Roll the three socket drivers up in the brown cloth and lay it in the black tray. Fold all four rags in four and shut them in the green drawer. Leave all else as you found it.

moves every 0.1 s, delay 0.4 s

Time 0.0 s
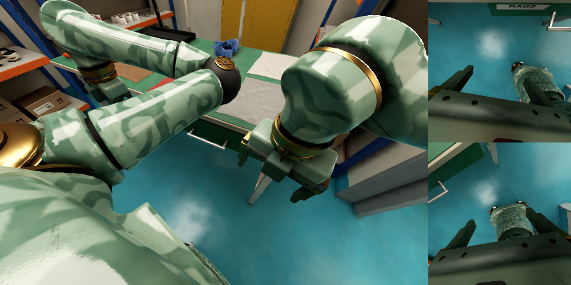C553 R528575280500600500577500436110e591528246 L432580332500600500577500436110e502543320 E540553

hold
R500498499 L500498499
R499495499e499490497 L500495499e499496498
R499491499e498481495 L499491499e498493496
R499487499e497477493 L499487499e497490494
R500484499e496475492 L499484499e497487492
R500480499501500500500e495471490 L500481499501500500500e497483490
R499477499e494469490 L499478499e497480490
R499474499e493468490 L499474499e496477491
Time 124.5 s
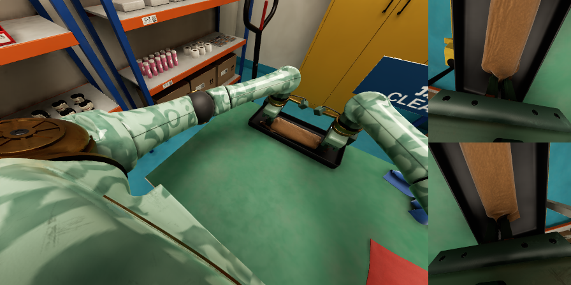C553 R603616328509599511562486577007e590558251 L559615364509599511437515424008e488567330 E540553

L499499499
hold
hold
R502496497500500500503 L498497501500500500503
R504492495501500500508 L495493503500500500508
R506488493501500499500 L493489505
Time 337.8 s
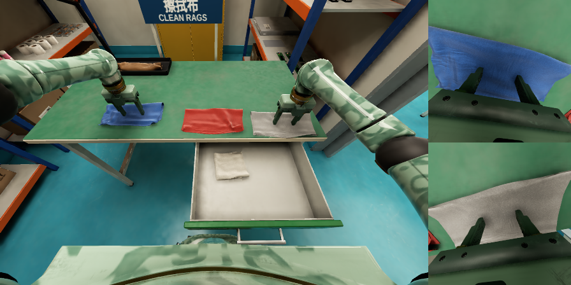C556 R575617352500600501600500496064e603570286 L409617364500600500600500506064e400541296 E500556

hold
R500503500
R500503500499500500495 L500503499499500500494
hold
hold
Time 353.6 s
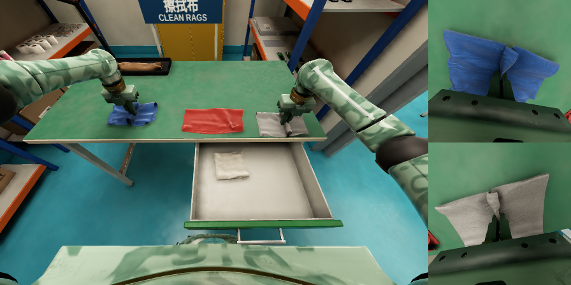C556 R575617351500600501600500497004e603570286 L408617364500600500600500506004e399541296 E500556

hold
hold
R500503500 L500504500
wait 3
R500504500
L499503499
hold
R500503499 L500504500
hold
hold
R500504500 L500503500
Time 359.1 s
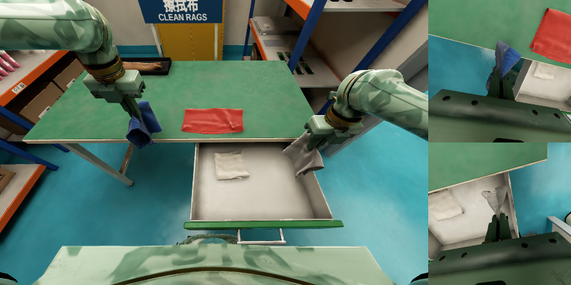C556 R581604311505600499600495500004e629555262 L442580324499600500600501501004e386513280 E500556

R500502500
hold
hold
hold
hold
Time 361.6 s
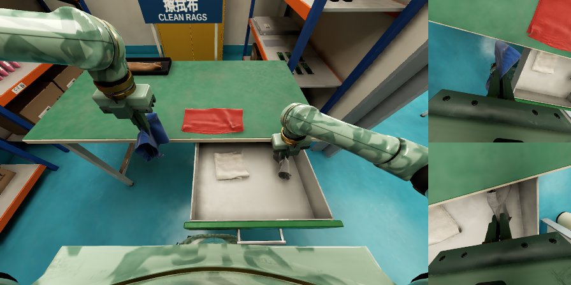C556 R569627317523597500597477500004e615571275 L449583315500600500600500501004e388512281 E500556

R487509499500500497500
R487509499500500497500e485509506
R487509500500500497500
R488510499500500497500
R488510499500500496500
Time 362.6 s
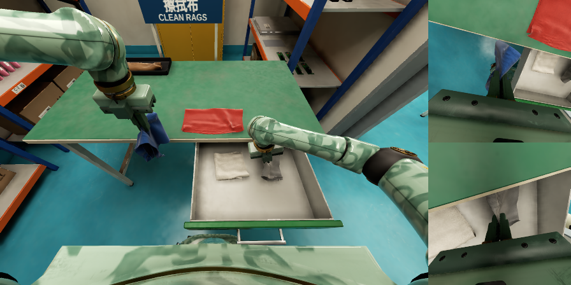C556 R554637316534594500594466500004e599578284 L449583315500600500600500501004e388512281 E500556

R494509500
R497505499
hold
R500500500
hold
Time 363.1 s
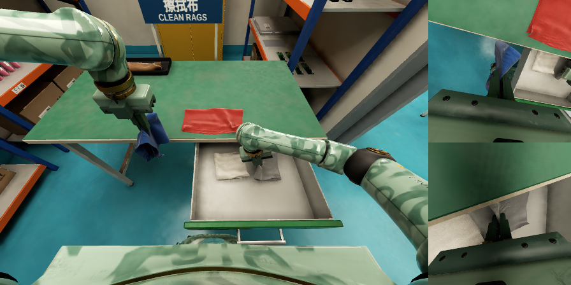C556 R549644317538593500593462500004e592582285 L449583315500600500600500501004e388512281 E500556

hold
hold
R500499499500500500512
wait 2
L500499500500501500500
hold
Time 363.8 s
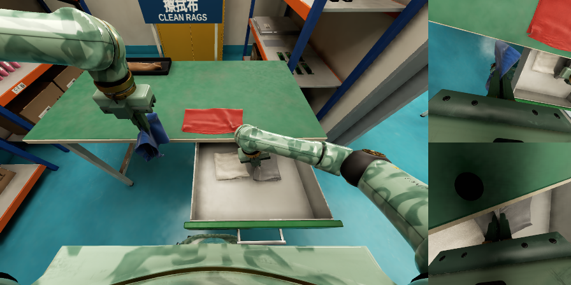C556 R549646317538593501593462500004e591583285 L449583315500600500600500501004e388512281 E500556

hold
L500500499
hold
hold
R496499500500500504500
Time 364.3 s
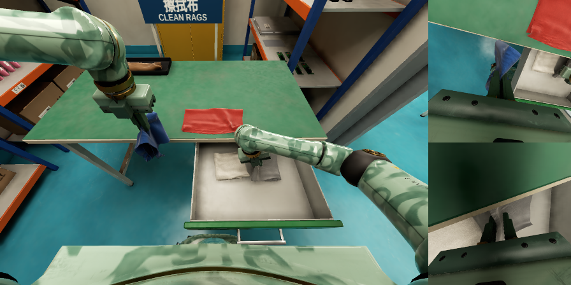C556 R549645316538593501593462500016e591583285 L449583315500600500600500500004e388512281 E500556

R492498500500500508500
R489498500499500513500
R488498499499500516500
R489497499500500516500
R489494499500500515503
R492487499500500511500
R495481497500500506500
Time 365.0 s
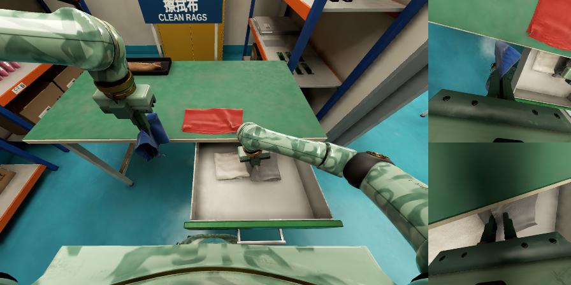C556 R545645317527596500596473500016e593584283 L449583315500600500600500500004e388512281 E500556

R497478497500500503500e506494501
R499478498500500502500
R499482499500500502500
R499488499
R500494499
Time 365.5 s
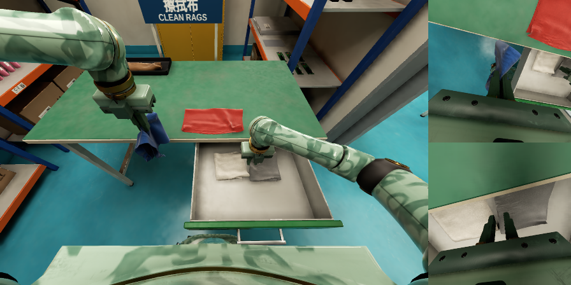C556 R541640316505600500600495501019e599583279 L449583315500600500600500500004e388512281 E500556

hold
hold
hold
R500492500500500500503 L506500495
R501484500500500501506 L513501490500500499500
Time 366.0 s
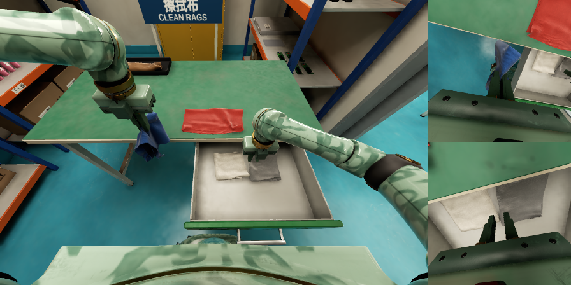C556 R540632316502600500600498501019e601580281 L449583315500600500600500500004e388512281 E500556

R503477500 L520503485
R503472500 L525505482500500498500
R503471501 L527505482
R504474501500500500506 L528506482500500498500
R504478502500500501500 L528507484499500498500
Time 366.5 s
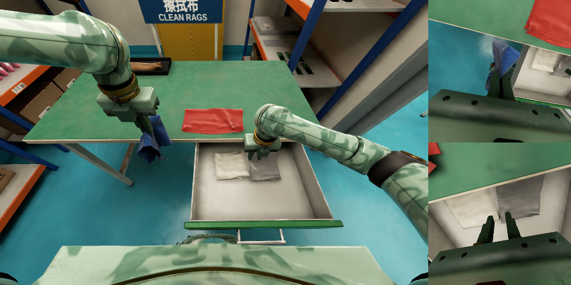C556 R540627316501600500600499501025e602578281 L452583312500600500600500501004e389512282 E500556

R504481503500499501503 L529507485499500498500
R505484505e502493502 L529508486500500498500
R506487507500500500504 L529509487500500498500
R507488509 L528511487500500498500
R508488511500500500504 L528512487500500498500
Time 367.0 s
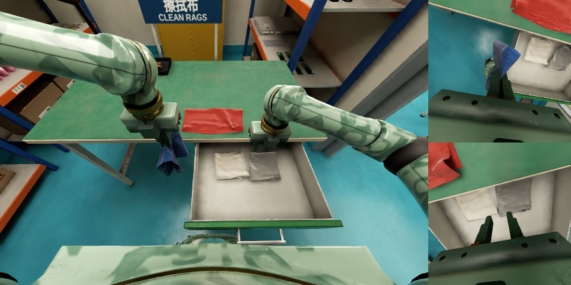C556 R542613317500600500600500501034e605569285 L467587304503600499600497501004e398510288 E500556

R508489513 L528512488500500498500
R509491515500500500503 L528512489500500498500
R509492516 L528512489500500498500
R508493516500500500504 L528513490500500498500
R506494516 L529512491
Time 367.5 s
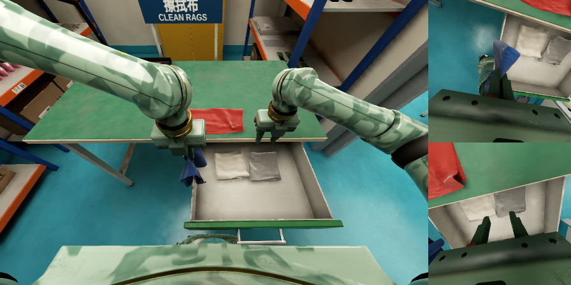C556 R546606322500600500600500501042e607564286 L483593297505600500600495501004e412511296 E500556

R505495515500500500503 L529512491500500498500
R505497514 L529511492
R504499513500500499503 L530511492500500498500
R503499513 L530510493501501498500
R502499513501500500504 L530510493
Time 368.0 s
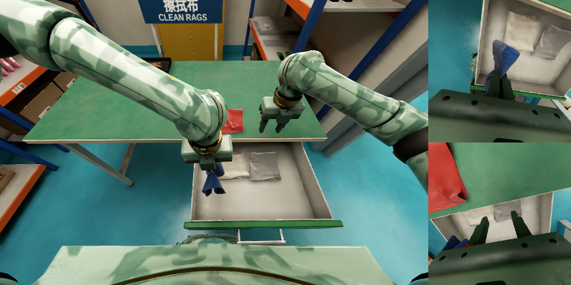C556 R550603331499600500600501501052e606561288 L499600292507600500600493501004e429515302 E500556

R502499513e494505503 L530510493500500498500
R503500513500500500503 L530510493
R502500513500500500500 L530510493500500498500
R501499513501500500503 L531509493
R501499512 L531509493500500498500
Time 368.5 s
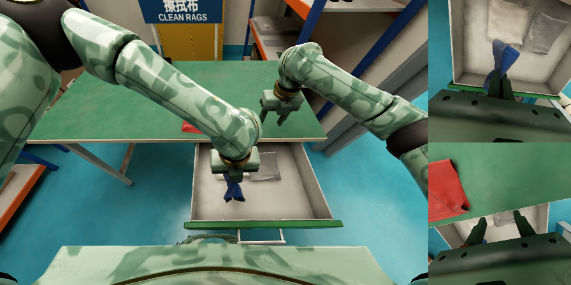C556 R552602338500600500600500501059e603561290 L515606288509600500600491501004e446520304 E500556

R501499512500500500504 L530509494
R501499513 L530509495501500498500
R501499512 L530509495501500498500
R500500509 L524507496500500498500e516517495
R500499506 L516504497e507519498
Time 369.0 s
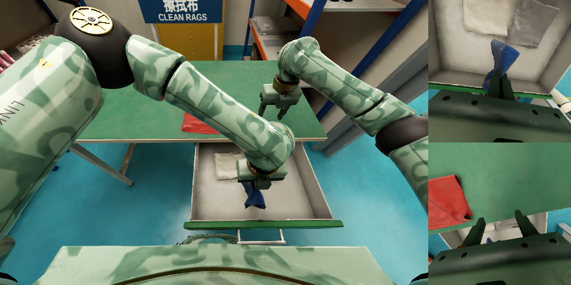C556 R553602345500600500600500501069e599561292 L532612285512599499599488501004e461526302 E500556

R499499503 L507502499e502512500
L502500499e500504500
hold
hold
hold
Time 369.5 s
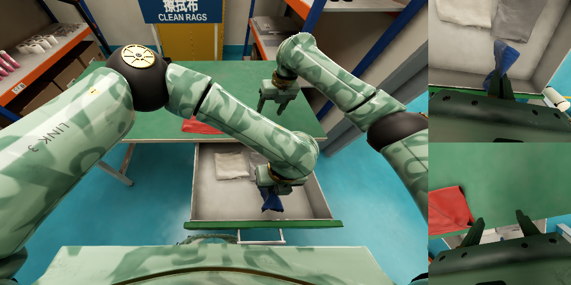C556 R553602351500600499600500501069e596561295 L544616283514599499599487501004e472534299 E500556

hold
L500499500
hold
hold
hold
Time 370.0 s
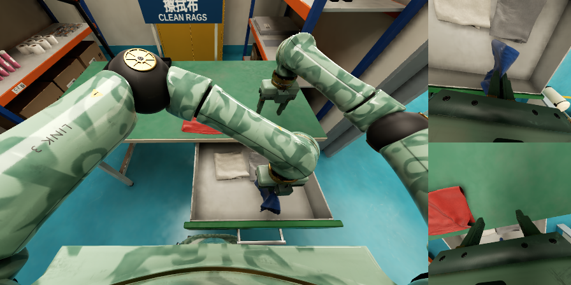C556 R553602351500600500600500501069e595561295 L545616283514599500599486501004e472535299 E500556

hold
hold
hold
hold
hold
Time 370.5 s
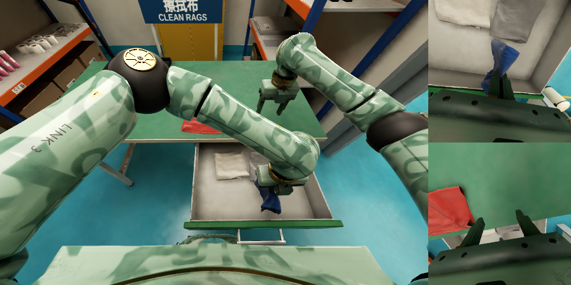C556 R553602351500600500600500501069e595561295 L545616283514599500599486501004e472535299 E500556

L497503499500500499500
L494506497
L491508496501501498500
L489509497501501497500
L488510497500500497500
L487510497
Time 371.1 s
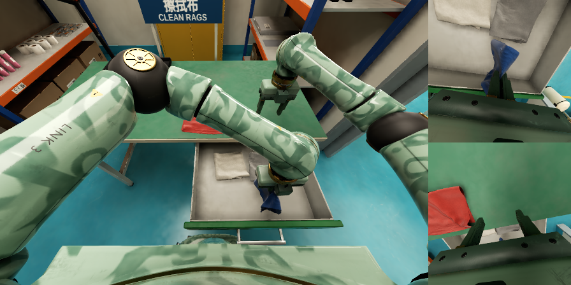C556 R553602351500600500600500501069e595561295 L544616283514599500599486501004e471536299 E500556

L486509497500500498500
L485508498500500498500
L485507499500500498500
L484506500500500498500
L484506500500500498500
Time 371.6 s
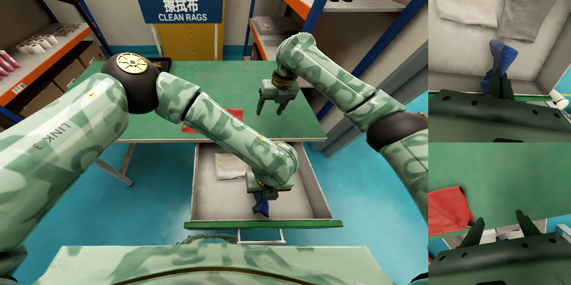C556 R553602351500600500600500501069e596561295 L538622282518598500598482501004e466538302 E500556

L484506500500501498500
L484506500500501498500
L484507499500500498500
L485508499500499498500
L486508500500500498500
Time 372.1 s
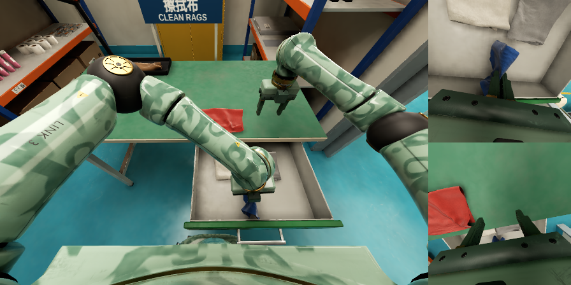C556 R553602351500600500600500501069e596561295 L530626281522598501598478501004e458540304 E500556

L486508500500500498500
L486509500500500498500
L487510499500500497500
L487510499500500497500
L487510500500500497500
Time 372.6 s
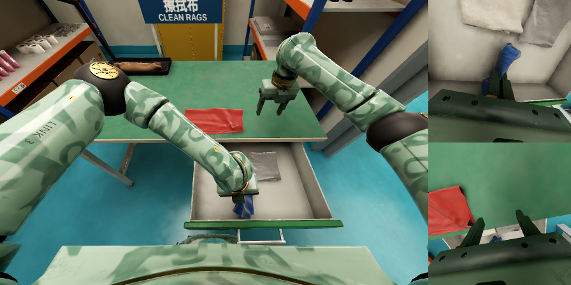C556 R553602351500600500600500501069e596561295 L522630281525597501597475500004e449544306 E500556

L487511500500500497500
L488512500500500498500
L489512499500500498500
L490513500
L491513499
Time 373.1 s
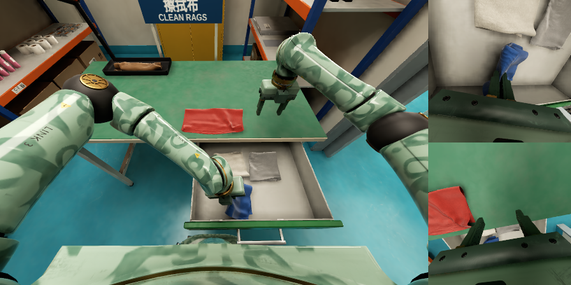C556 R553602351500600500600500501069e596561295 L514636281530595500595470500004e439549305 E500556

L493511500
L496508500
hold
hold
hold
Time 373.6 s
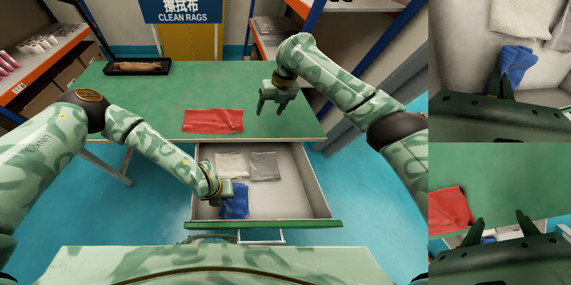C556 R553602351500600500600500501069e596561295 L508643281533595500595467501004e432556304 E500556

L500500499500500500512
hold
hold
L500499500
hold
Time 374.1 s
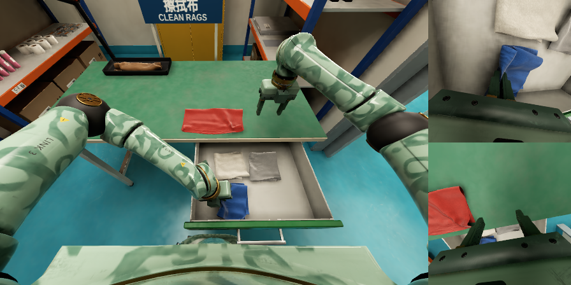C556 R553602351500600500600500501069e596561295 L507645282533595501595467501004e431557303 E500556

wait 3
L496499500500500503500
L492499500500500507500
L488498500500500512500
L485497499500500515500
L485494500500500514500e523478504
L488491501500500512503
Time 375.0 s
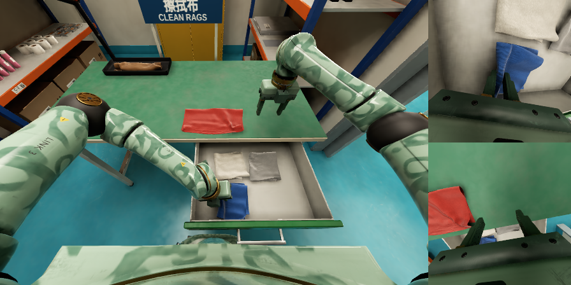C556 R553602351500600500600500501069e596561295 L507645282531595500595469501016e432557304 E500556

L492486501500500509500
L495482500500500505500
L497480500500500503500
L498480501
L500484501500500501500
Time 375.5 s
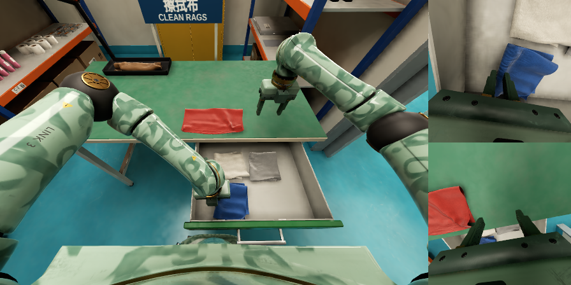C556 R553602351500600500600500501069e596561295 L500642282508600500600492501019e441547306 E500556

L500489500500500501500
hold
hold
hold
R493499501 L493492502500500500503
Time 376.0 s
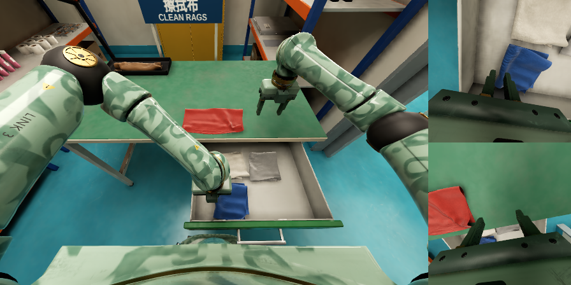C556 R553602351500600500600500501069e596561295 L498632282503600500600497501019e443537306 E500556

R486500502 L486485504500500501506
R478500502 L478479506
R473500503501500500500 L473475507
R471500503 L470474508500500501500
R471501503e477502508 L469475509500500501505
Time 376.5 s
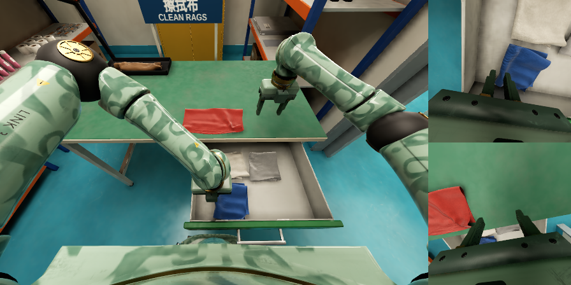C556 R552602351500600500600500501069e595561295 L497630282502600500600498501019e441535306 E500556

R472501503e476503507 L467478510500500501500
R471501502 L465481510500500502500
R471502502 L464484510
R471502502 L464485511500500501504
R472502502 L463486511
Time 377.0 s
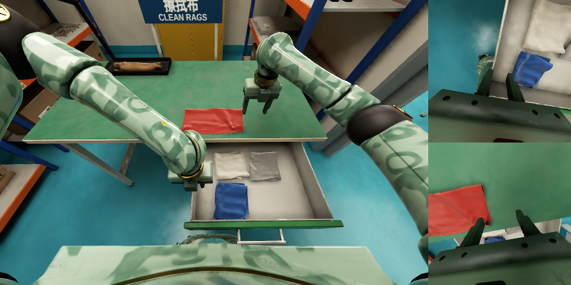C556 R538603353500600500600500501069e585561300 L483617286501600500600499501030e425522303 E500556

R472502501 L462488511e453501474
R473503501 L463489511e453513472
R474504501 L462490512500500501504e457516470
R474504501 L462491512e461516468
R475504500 L462493512e465514467
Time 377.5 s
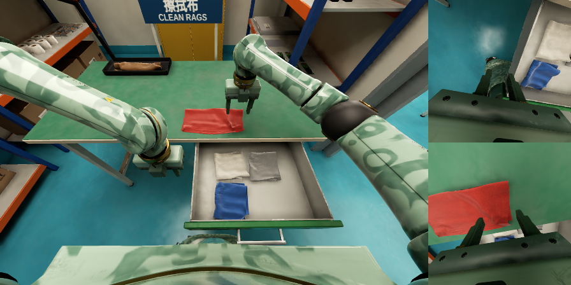C556 R523604354500600500600500501069e571561303 L463608292500600500600500500034e402515293 E500556

R476504499 L461495512e471512468
R478504500 L463496512e476512470
R483503501 L471497510e484510478
R488501499 L480498506501499501503
R494501499 L490500503
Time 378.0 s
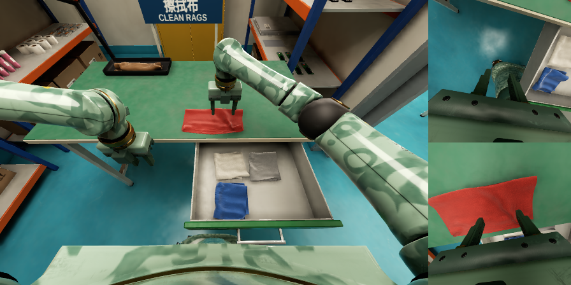C556 R509607355500600500600500501069e558560304 L443604298500600500600500500038e379523276 E500556

hold
hold
L500499499
L500499499
hold
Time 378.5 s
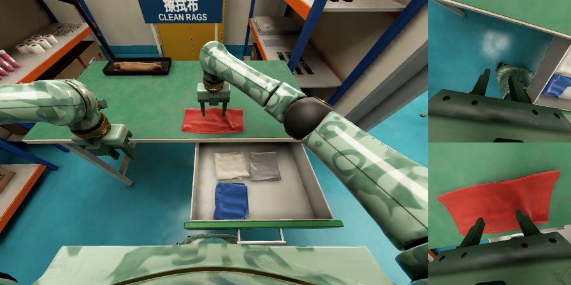C556 R500608355500600500600500501069e550559303 L429602302500600500600500501041e371527264 E500556

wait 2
R501504500
R501508500
R501513501500500499500
R502515501
R501513500
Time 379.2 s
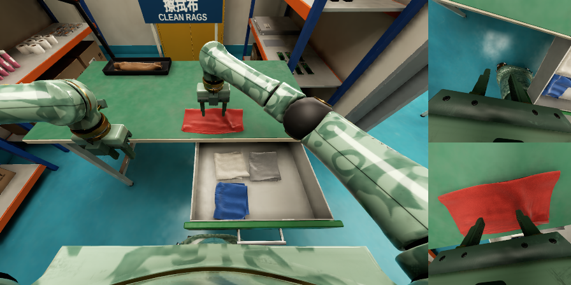C556 R500608355500600500600500501069e550559303 L429602302500600500600500501041e371527264 E500556

R501509500
R500504500
hold
hold
hold
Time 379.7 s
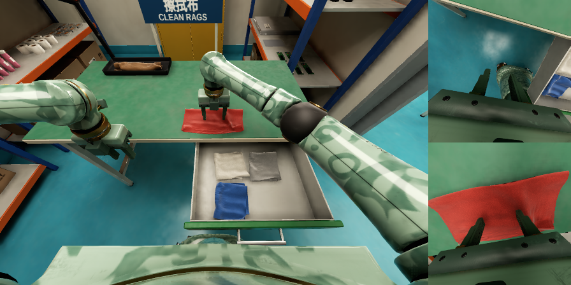C556 R501615356501600500600499501069e549562302 L429602302500600500600500501041e371527264 E500556

hold
R500501499
R500502499
R501502500
R500502500
R500502499
R500503499
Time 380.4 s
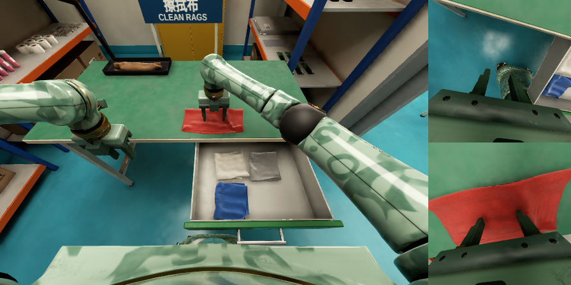C556 R501616356501600500600499501069e548563302 L429602302500600500600500501041e371527265 E500556

hold
R500503499500501500497
hold
hold
hold
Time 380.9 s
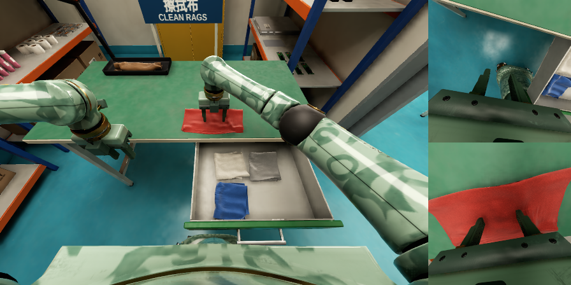C556 R501617356500600501600500501069e548563302 L429602302500600500600500501041e371527265 E500556

R501502500499500500496
hold
R501503499500500500496
hold
R501502499500500499496
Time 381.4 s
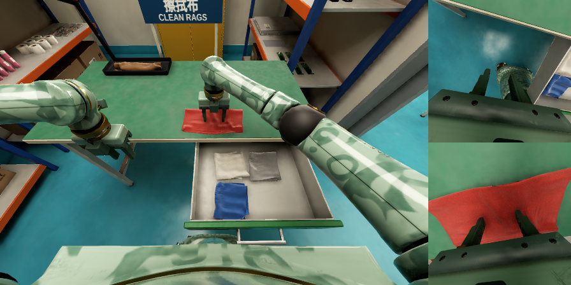C556 R501617356500600501600500500066e548563302 L429602302500600500600500501041e371527265 E500556

hold
R500503500500500500496
hold
R501503499
hold
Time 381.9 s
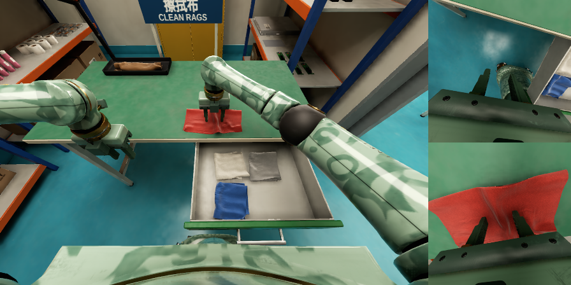C556 R501617356501600500600499500054e548563302 L429602302500600500600500501041e371527265 E500556

R501503499500500500496
hold
R501503500499500500496
hold
R501503499500500499496
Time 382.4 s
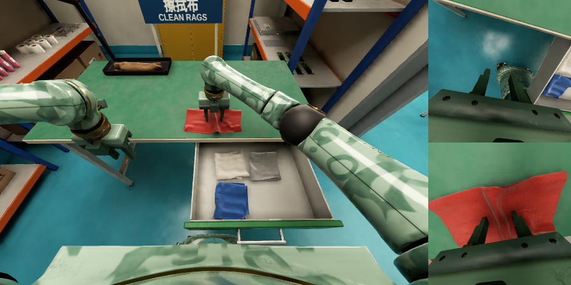C556 R501617356500600501600500500047e548563302 L429602302500600500600500501041e371527265 E500556

R501502499
R501503499500500500496
hold
R501503499500500500496
hold
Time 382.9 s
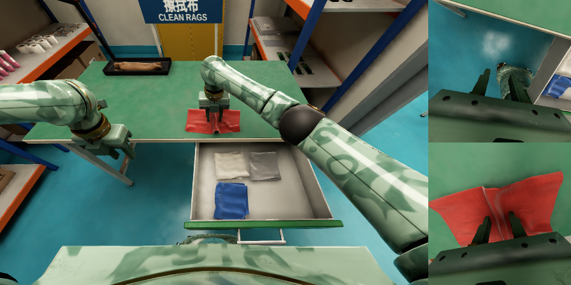C556 R501617356501600500600499501039e548563302 L429602302500600500600500501041e371527265 E500556

R501502500500500500496
R501503500
R501503500499500500496
hold
R501503499500500499496
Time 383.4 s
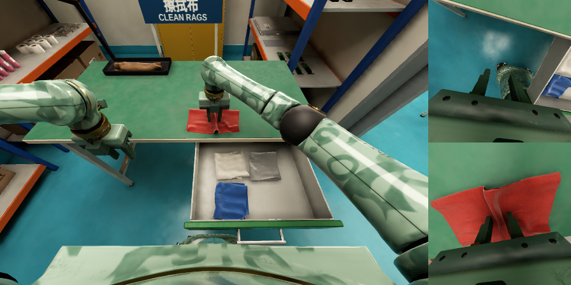C556 R501617356500600501600500501027e549563302 L429602302500600500600500501041e371527265 E500556

hold
R501502499500500500495
hold
R501503499500500500496
hold
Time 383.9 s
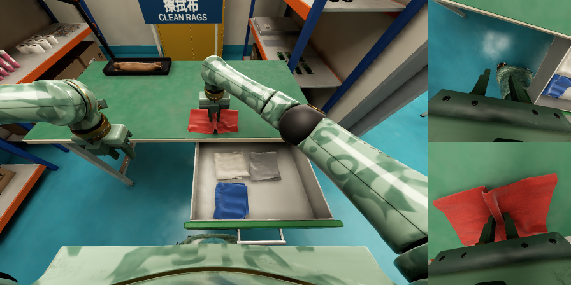C556 R501617356501600500600499501020e548563302 L429602302500600500600500501041e371527265 E500556

R501503499500501500493
R501503500499501500493
hold
R501503499500500500500
hold
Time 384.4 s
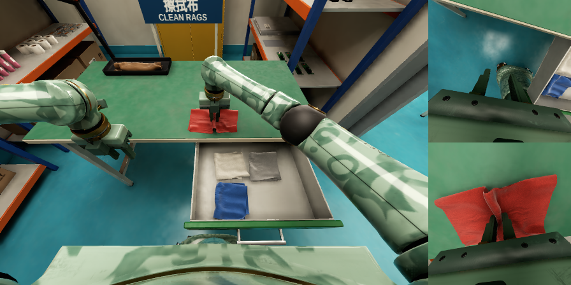C556 R501617356501600501600499501004e549563302 L429602302500600500600500501041e371527265 E500556

hold
hold
hold
hold
hold
